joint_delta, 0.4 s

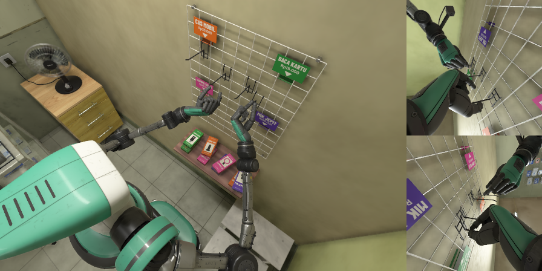R joints 54 54 -38 107 25 8 -63, 587 -162 561, 79 4 62, -6 100 0, 0, tips 16 39 124, 16 54 126, 6 45 65, -10 42 57, -22 41 52. L joints 46 21 -37 112 -5 -16 -65, 562 -2 535, 80 3 61, -4 100 0, 23, tips 15 -20 124, 15 -73 126, 6 -43 74, -10 -40 66, -22 -39 59. Torso joints 376. Base. Camera 101 -342 1131, 40 34 -85, 66 -75 1

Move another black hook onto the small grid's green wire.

R715598348443552537602500t501508498i501492497m500500500r500500500l500500500 L555488494432511521503499t500500500i500500500m500500500r500500499l500500500 T501 B500500500
